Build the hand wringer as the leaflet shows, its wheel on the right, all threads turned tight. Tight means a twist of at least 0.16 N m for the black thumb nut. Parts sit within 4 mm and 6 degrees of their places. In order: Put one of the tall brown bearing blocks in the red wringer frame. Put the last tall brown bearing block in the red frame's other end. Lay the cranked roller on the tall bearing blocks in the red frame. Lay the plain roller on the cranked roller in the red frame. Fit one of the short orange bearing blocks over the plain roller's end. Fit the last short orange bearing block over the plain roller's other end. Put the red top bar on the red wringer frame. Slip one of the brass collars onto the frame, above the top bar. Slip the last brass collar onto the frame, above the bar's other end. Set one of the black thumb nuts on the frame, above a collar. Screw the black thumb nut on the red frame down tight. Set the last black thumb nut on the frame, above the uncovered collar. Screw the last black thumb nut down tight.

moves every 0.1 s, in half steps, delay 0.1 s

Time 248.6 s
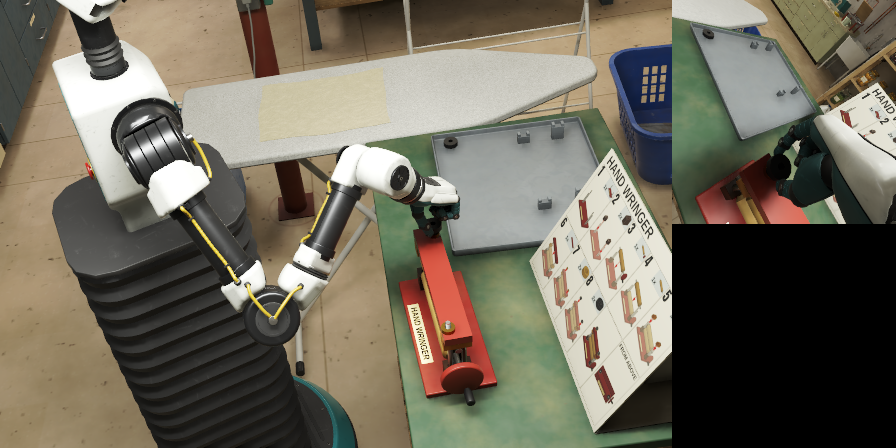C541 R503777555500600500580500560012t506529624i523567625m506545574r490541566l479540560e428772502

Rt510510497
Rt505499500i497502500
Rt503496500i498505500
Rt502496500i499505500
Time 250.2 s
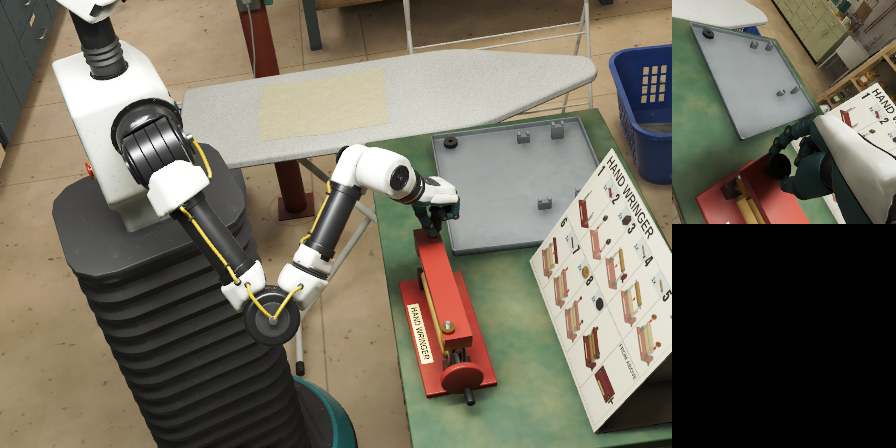C541 R503777555500600500580500560006t500533624i530564626m506545574r490541566l479540560e428772502

Rt513505498i491495498
Rt514507498i492494498
Rt513508498i492492498
Rt511510497i494491498
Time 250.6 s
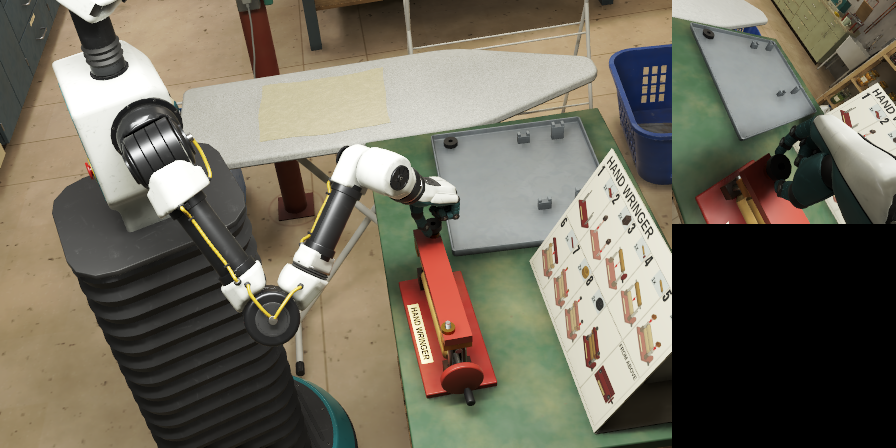C541 R503777555500600500580500560014t508527624i521568626m506545574r490541566l479540560e428772502

Rt507500500i496501500
Rt504498500i498503500
Rt502496500i499505500
Rt499497499i502503499
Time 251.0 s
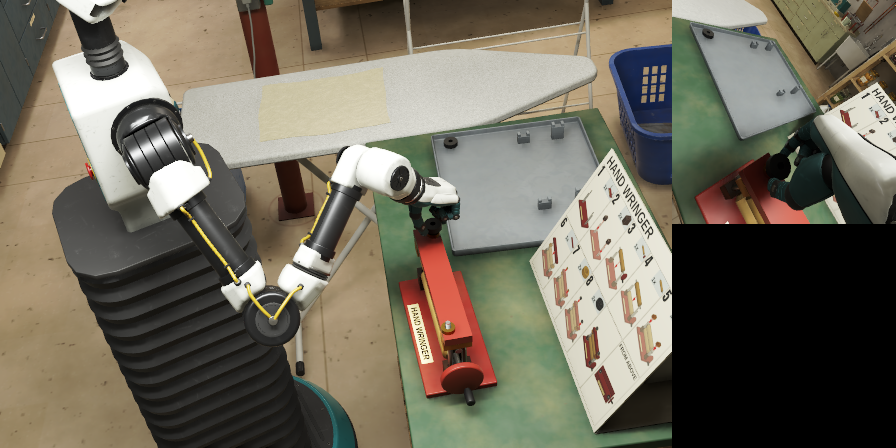C541 R503777554500600500580500560019t516524625i514572626m506545574r490541566l479540560e428772502

R499498504t490499499i509501499
Rt483504500i516496500
Rt481508500i517492500
Rt488510500i511491500
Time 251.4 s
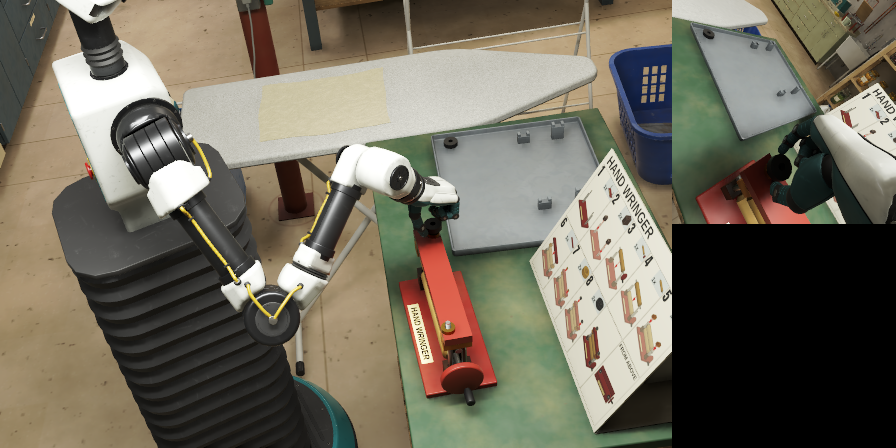C541 R503777555500600500580500560019t504524624i527572625m506545574r490541566l479540560e428772502

Rt498511499i502490499
Rt506511499i495490498
Rt509510499i494490498
Rt509506500i495493499
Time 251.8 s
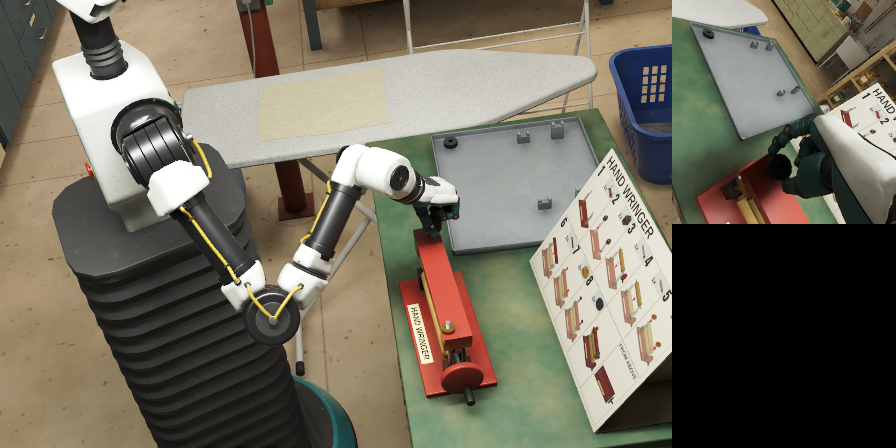C541 R503777555500600500580500560004t497534624i532562625m506545574r490541566l479540560e428772502

Rt510505500i495494498
Rt511504500i494495498
Rt511504499i492495498
Rt512505498i491495498
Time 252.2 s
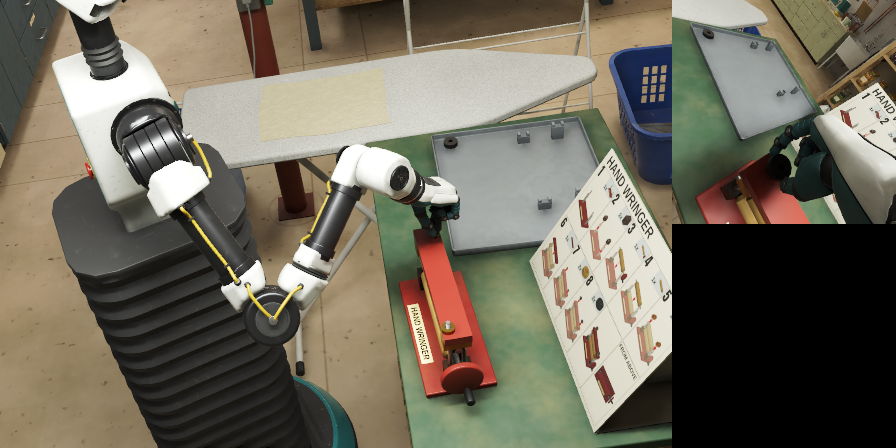C541 R503777555500600500580500560008t501532624i529564625m506545574r490541566l479540560e428772502

Rt513506498i491494498
Rt513508497i492493497
Rt512509497i494492497
Ri496491498
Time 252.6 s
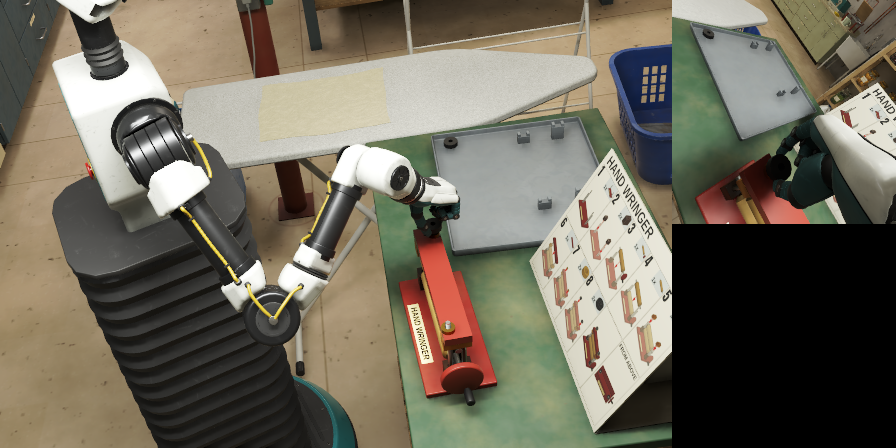C541 R503777555500600500580500560014t510527624i519568626m506545574r490541566l479540560e428772502

Rt504498500i497503500
Rt503496500i499505500
Rt501495500i500505500
Rt494497500i506503500
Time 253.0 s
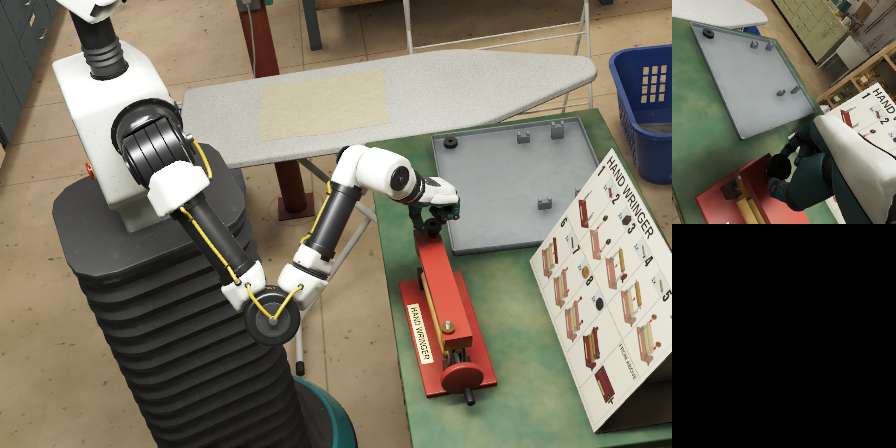C541 R503777555500600500580500560019t517524624i514572625m506545574r490541566l479540560e428772503

Rt485502500i514499500
R500498500t481507500i518493500
Rt485510500i514491500
Rt494510500i505491500
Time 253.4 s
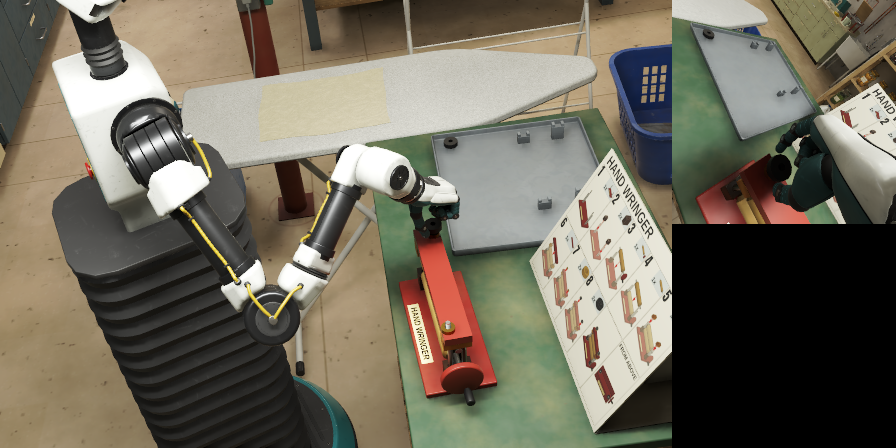C541 R503777555500600500580500560019t503524624i528572625m506545574r490541566l479540560e428772502

Rt503511500i497490499
Rt508511499i494489498
Rt509506499i495493498
Ri495494498
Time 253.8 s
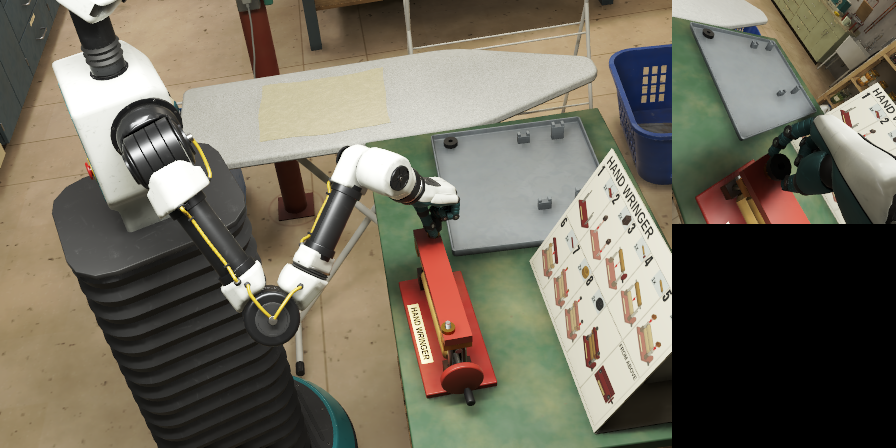C541 R503777555500600500580500560003t499535624i532562625m506545574r490541566l479540560e428772502

Rt509504499i494495498
Rt510504499i493496498
Rt512504499i492496498
Rt513505498i492495498
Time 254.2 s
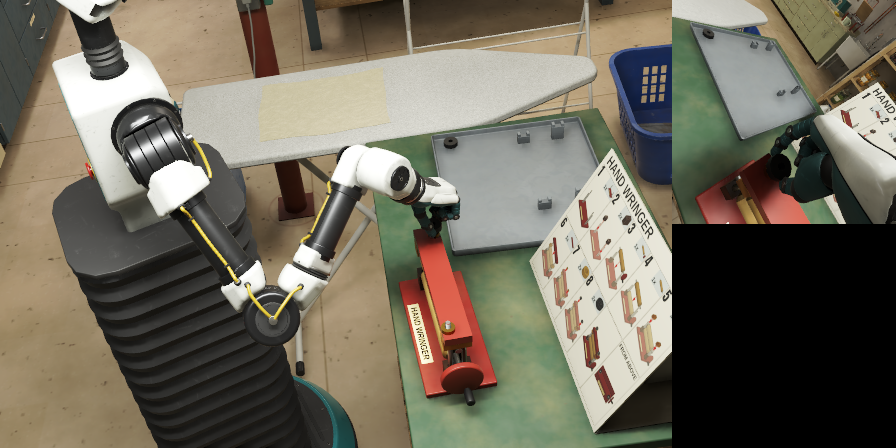C541 R503777555500600500580500560008t502531624i527565625m506545574r490541566l479540560e428772502

Rt513506498i492494498
Rt512508498i493492498
Rt510510497i495492498
Rt505500500i496502500
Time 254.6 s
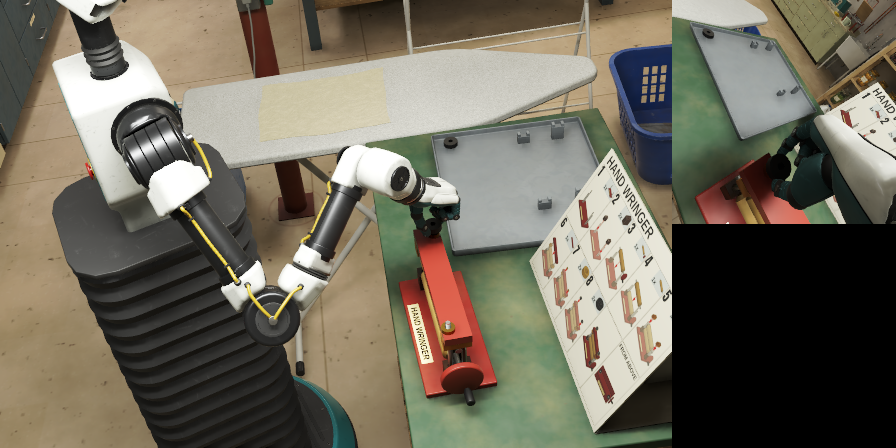C541 R503777554500600500580500560015t513527624i517568626m506545574r490541566l479540560e428772502

Rt503497499i498504500
Rt502496500i499505500
Rt497496500i503504500
Rt489499500i511501500
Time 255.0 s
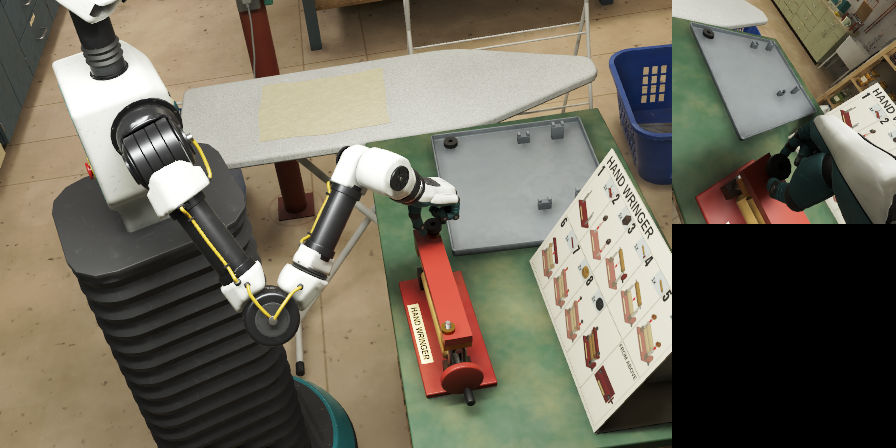C541 R503777555500600500580500560020t517523624i514573626m506545574r490541566l479540560e428772502

Rt482505500i517495500
R499498502t482509500i517491500
Rt490510499i509491499
Rt500511499i500491499
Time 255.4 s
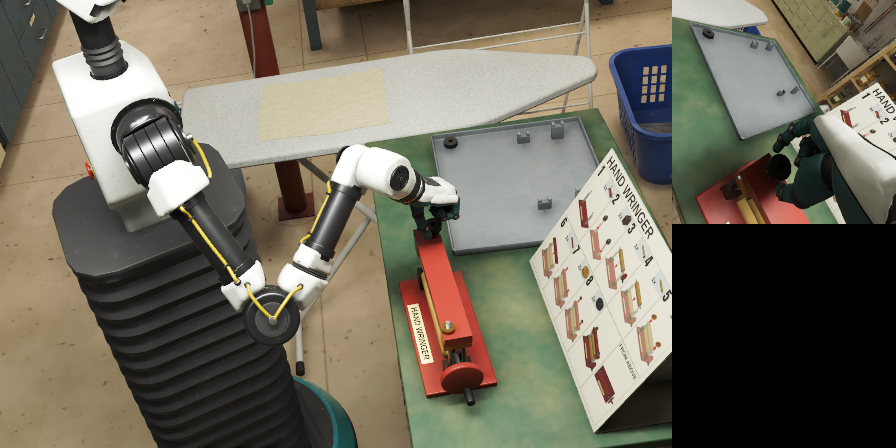C541 R503777555500600500580500560016t499526625i531569626m506545574r490541566l479540560e428772502

Rt507511499i494490498
Rt508509499i493490498
Rt509505500i495493498
Rt509504500i495494498
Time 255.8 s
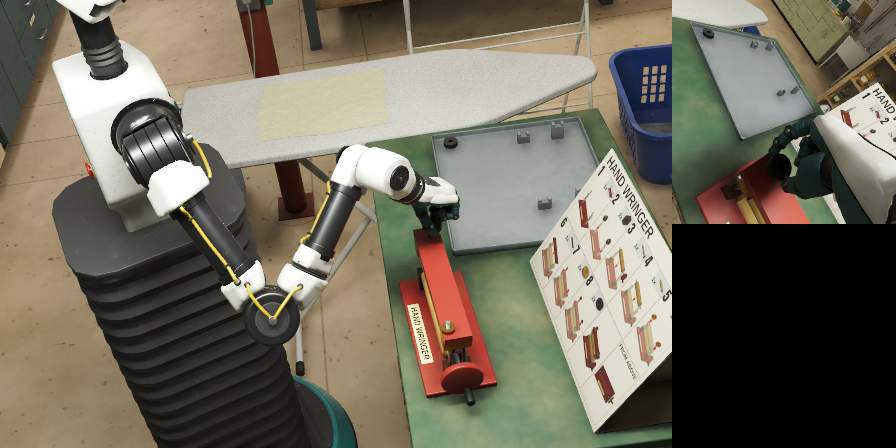C541 R503777555500600500580500560004t498535624i531562625m506545574r490541566l479540560e428772502

Rt511504500i494495498
Rt512504499i492496498
Rt513505498i491495498
Rt514506498i492494498
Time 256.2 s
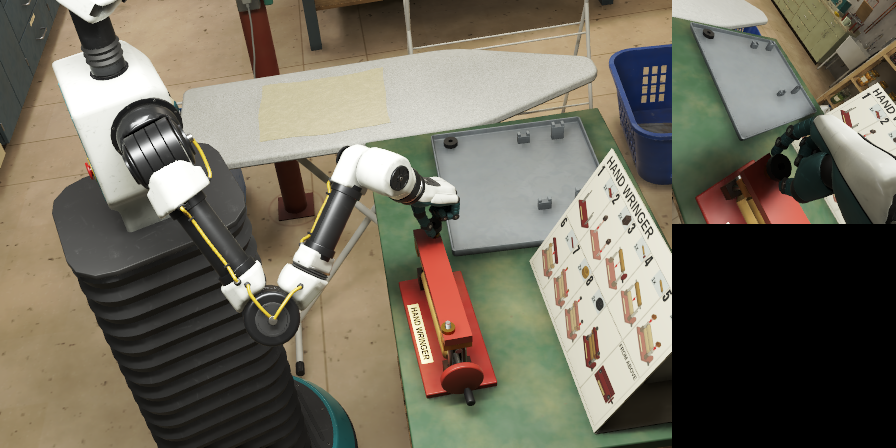C541 R503777555500600500580500560009t502531624i527565626m506545574r490541566l479540560e428772502

Rt513508497i492492497
Rt512510497
Ri497491498
Rt505499500i498503500
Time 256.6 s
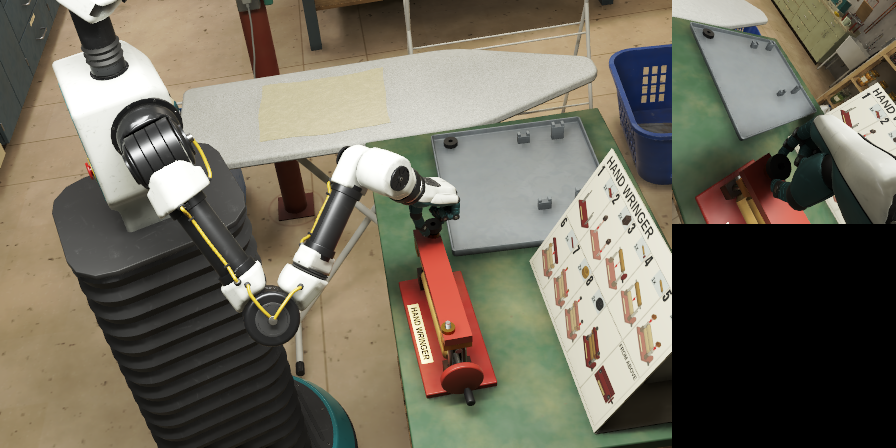C541 R503777554500600500580500560016t514526624i516569625m506545574r490541566l479540560e428772502

Rt503496500i498505500
Rt500496500i500505500
Rt492498500i507502500
Rt484503500i515497500
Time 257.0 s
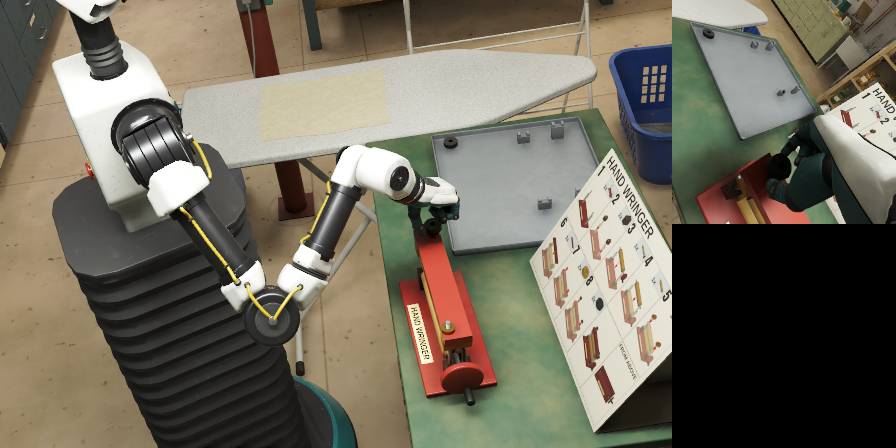C541 R502777555500600500580500560022t516522624i515574625m506545574r490541566l479540560e428772502

Rt481508500i518492500
Rt487510500i513491500
Rt496510499i504491499
Rt505511499i496490498
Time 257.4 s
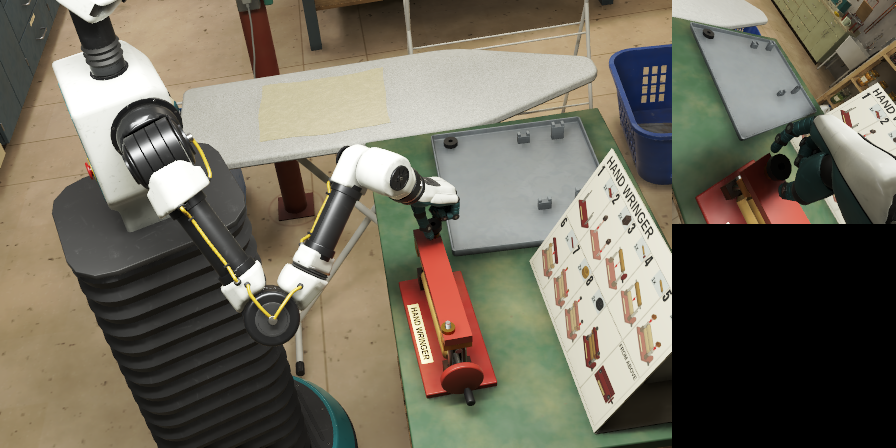C541 R503777555500600500580500560013t497528625i533568626m506545574r490541566l479540560e428772502

Rt508511499i493489498
Rt509506500i494492499
Rt509505500i494493498
Rt511504500i494494498
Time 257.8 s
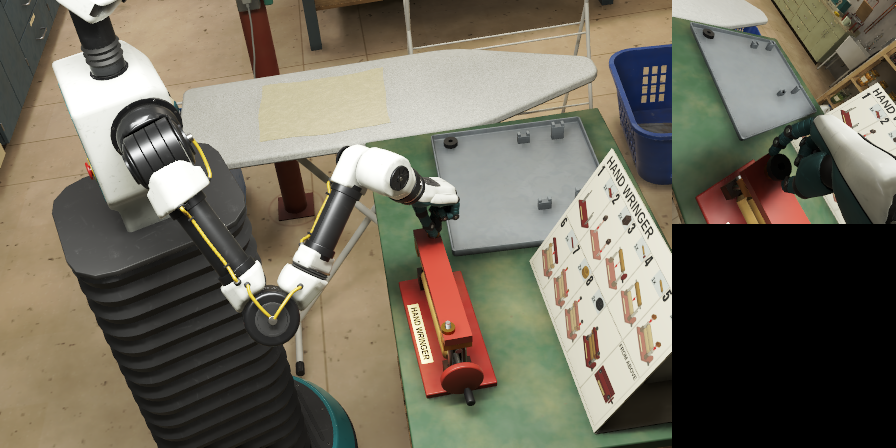C541 R503777555500600500580500560005t498534624i531563626m506545574r490541566l479540560e428772502

Rt512505498i493494497
Rt512505498i492494497
Rt513506497i492494497
Rt513507498i492493498
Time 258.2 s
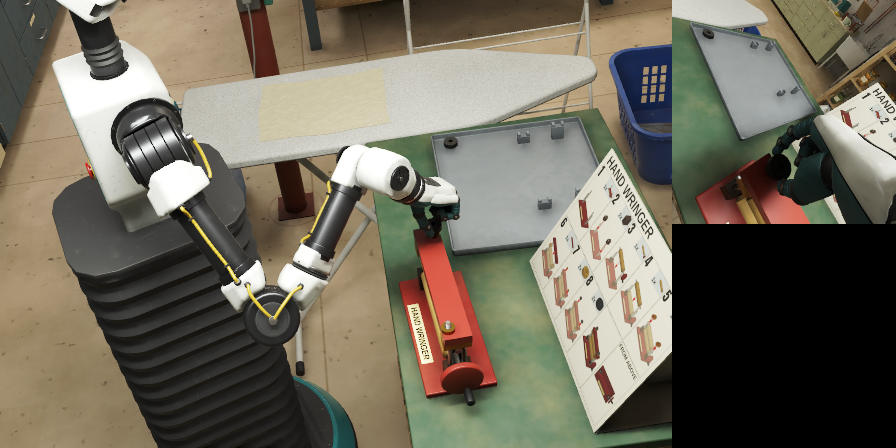C541 R503777555500600500580500560011t504529624i526567626m506545574r490541566l479540560e428772502

Rt512509498i493492498
Ri495491498
Rt504499500i496502500
Rt502496499i498504500
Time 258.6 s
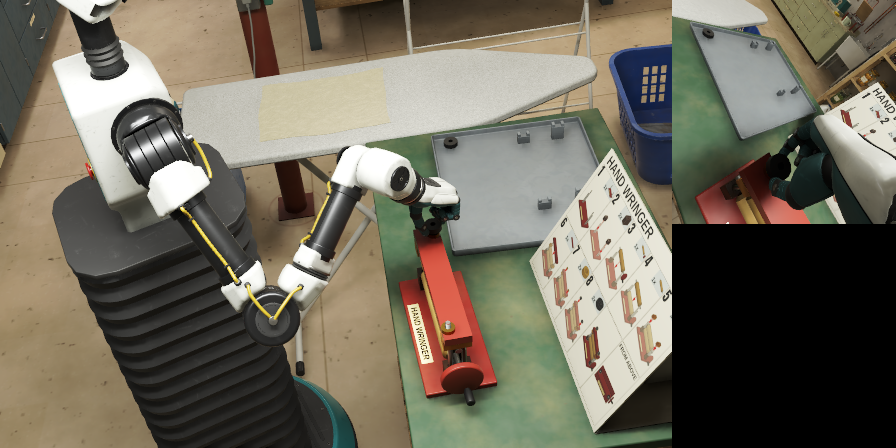C541 R503777554500600500580500560015t515527624i515569625m506545574r490541566l479540560e428772502

Rt501495499i499505500
Rt496497500i505503500
Rt487501500i512499500
Rt482506500i518494500
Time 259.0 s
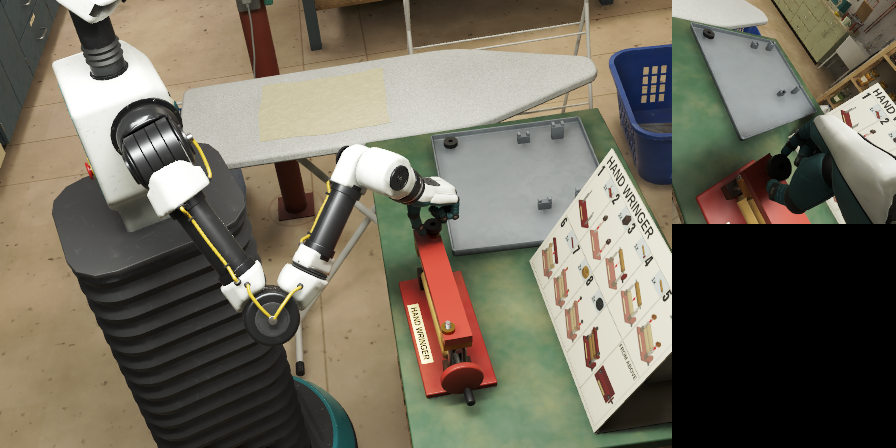C541 R502777555500600500580500560022t516523624i515574625m506545574r490541566l479540560e428772502

Rt483509500i516492500
Rt492509500i508491499
R499498502t502511500i499490499
Rt508511499i494489498
